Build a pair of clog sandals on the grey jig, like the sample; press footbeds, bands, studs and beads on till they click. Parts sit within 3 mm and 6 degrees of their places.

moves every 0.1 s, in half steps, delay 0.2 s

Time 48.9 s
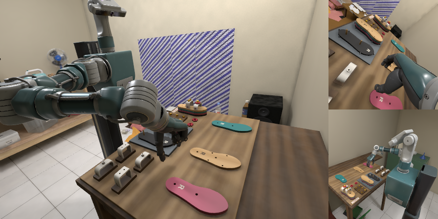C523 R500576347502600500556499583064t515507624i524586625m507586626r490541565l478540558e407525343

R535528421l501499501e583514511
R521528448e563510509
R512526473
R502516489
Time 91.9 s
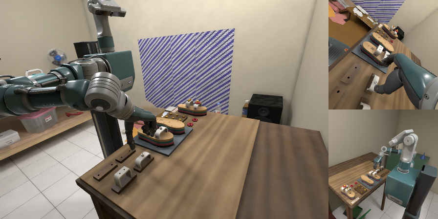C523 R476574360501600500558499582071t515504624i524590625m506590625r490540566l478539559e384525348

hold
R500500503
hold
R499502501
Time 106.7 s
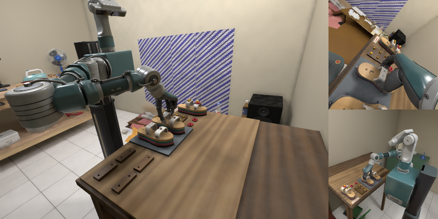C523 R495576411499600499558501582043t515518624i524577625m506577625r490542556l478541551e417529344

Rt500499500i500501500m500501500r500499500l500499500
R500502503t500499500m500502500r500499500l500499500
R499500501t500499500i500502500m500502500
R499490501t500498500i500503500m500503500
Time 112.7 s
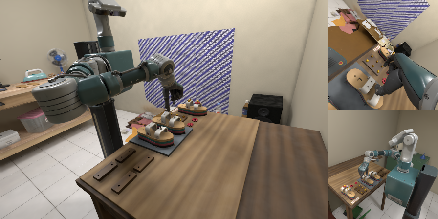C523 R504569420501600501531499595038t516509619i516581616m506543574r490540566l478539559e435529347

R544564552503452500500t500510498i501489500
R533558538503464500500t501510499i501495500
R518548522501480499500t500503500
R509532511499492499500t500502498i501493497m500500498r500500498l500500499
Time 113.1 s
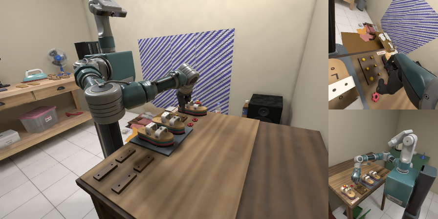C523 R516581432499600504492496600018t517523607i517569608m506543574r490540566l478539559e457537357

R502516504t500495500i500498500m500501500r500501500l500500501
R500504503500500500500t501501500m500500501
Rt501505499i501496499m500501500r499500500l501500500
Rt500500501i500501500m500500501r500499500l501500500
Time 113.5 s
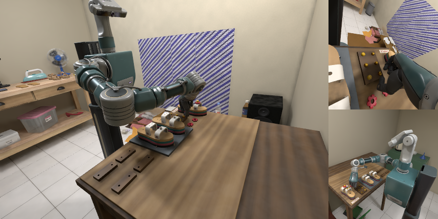C523 R519588435499600505482495598014t517525606i518564607m506544573r490540566l478539559e462541362

R499502504t500501500
R497510509t500500501i499503501m500500501
R495516512500498500500
R495520509
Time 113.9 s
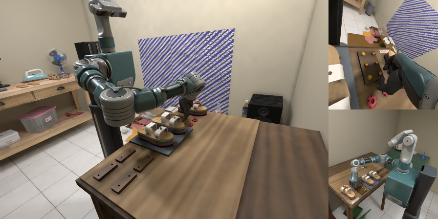C523 R519588435499600505482495598012t518527606i518565607m506544574r490540566l479539560e462541362

R497520506
R500520503
R500516503t500505500i501496500
R499512501i501495500
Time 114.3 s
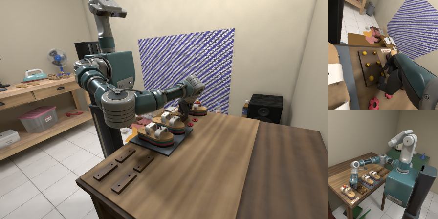C523 R518593436499600505481495598011t518529607i517566608m506544575r490540566l479539560e462544362

Ri501495500
R499510504i500495500
Ri500495500
Ri500495500
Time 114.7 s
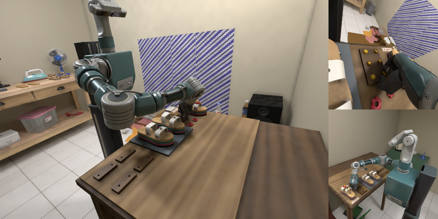C523 R518594436499600505481495598006t517531606i518561608m506544575r490540566l479539560e462544362

Rt500503500i500501500
hold
Rt500501500i500498499m500500499r500501499l500500499
Rt500501500i500496499m500500497r500500498l500500498
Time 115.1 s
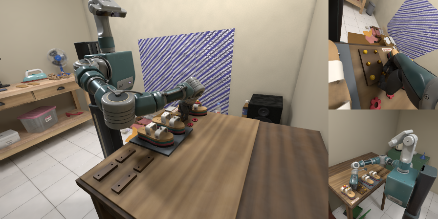C523 R518594436499600505481495598003t518532606i518558608m506544575r490540566l479539560e462544363

R497506506r500500497l500500497
R499500504m500500497r500500497
R499494504m500500497r500500497l500500498
R499488504
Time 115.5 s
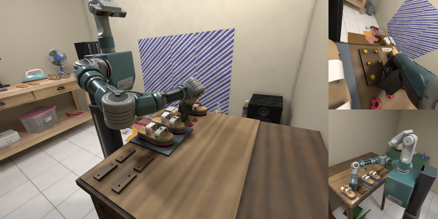C523 R518594436499600505481495598002t518534605i518558607m506544572r490540563l479539557e462544363

R497480503m500500497r500501498l500501498e500486497
R497476500e497484494
R494466497e500478494
R488452489500496500500
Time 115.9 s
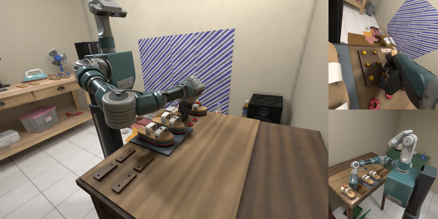C523 R518591436499600505481495598002t518533606i518557607m506544568r490540561l478540555e462542362

R478436474500490500500
R458430451500484500500
R444434431499478499500
R430446416497474500500e439472460
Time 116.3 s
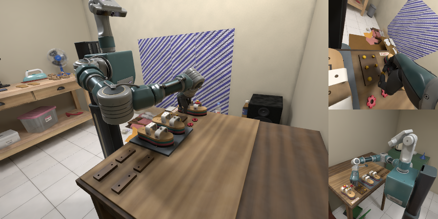C523 R515581432499600505477495597002t518533606i518557607m506544568r490541560l478540554e458537358

R426460409499472501500e431476460
R421470405499470501500e425482463
R420480404499470501500e425486469
R420490404499470501500
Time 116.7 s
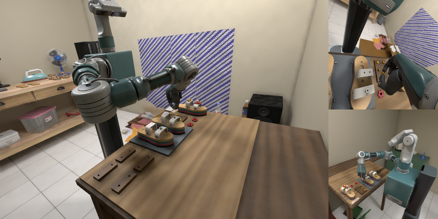C523 R503571417499600505462495592002t518533606i518557607m506544568r490541560l478540554e448532352

R424500408499472501500
R435508420500474503500
R448516438499480504500
R466522460497486503500
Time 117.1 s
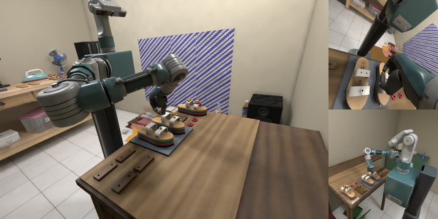C523 R487568397499600505444495583002t518533606i518557607m506544568r490541560l478540554e431531346

R481522480499492501500
R493512493
R499504499
hold
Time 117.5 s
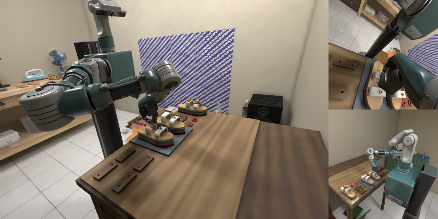C523 R479572387497600504435494576002t518533606i518557607m506544568r490541560l478540554e424532345

hold
R502502504
R503504506
R502504507
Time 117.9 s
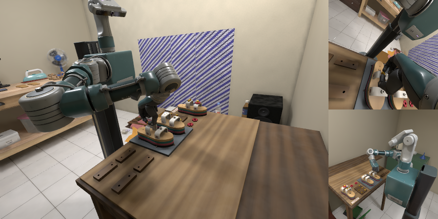C523 R479573387497600504435495576002t518533606i518557607m506544568r490541560l478540554e424532345

R500504506
R500502506
R500502506
R499504504
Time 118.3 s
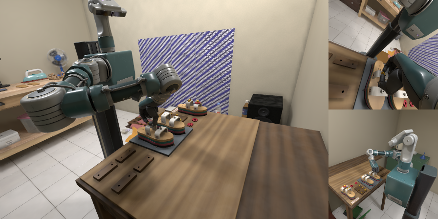C523 R479574387497600504435494576002t518533606i518557607m506544568r490541560l478540554e424533345

hold
R499502501
hold
hold
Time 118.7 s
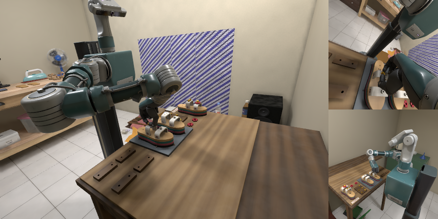C523 R479574388497600504435495576002t518533606i518557607m506544568r490541560l478540554e424533345

hold
R499500504t500506497i501493497
R499502504t501508496i502492496
R500504503t500502499i500497499
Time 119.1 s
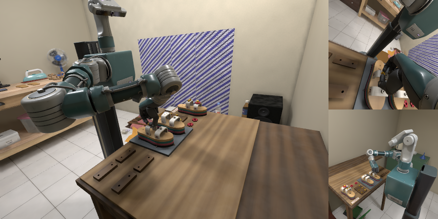C523 R479575388497600504435495576002t518534606i518557607m506544568r490541560l478540554e424533345

Rt500499500i500501500
R499502501t500498500i500502500
R499498501t500497500i500502499
R497488503t500497500i500503499e499488499
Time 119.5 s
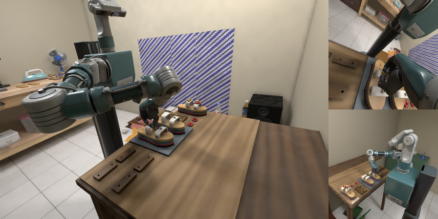C523 R480575388497600504435495576003t518533606i518558608m506544568r490541560l478540554e424533345

R499476504499500499500t500503500i500497500m500500507r500499506l500499505
R500480503497500497500
R500490503497500497500
R499498501497500497500t500504500
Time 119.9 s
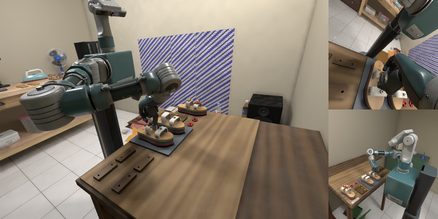C523 R479572388497600504435495576004t518533606i519559608m506543571r491540563l478539557e424531345

R500500503497500497500
R500502503496500496500t500506497i501493496m500500499r500501499l501500499
R500506503t500499500i500499500m499500500r499500500l501500500
R499514501496500499500t500502499i501497499m500500499
